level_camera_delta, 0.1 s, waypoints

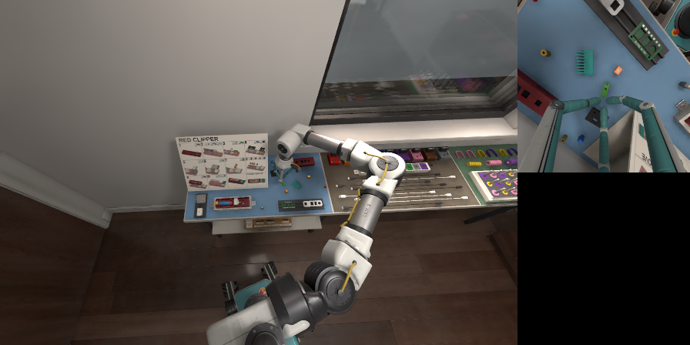R 113 969 521, 0 100 0, -95 0 -30, 12, tips 0 -13 199, 11 6 200, -10 6 200. Base. Head -22 60. Camera 1011, 0 87 49, 100 0 0

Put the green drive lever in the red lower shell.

R501503499500507500500t500500500i500501500m500500500 B500500500 E502500
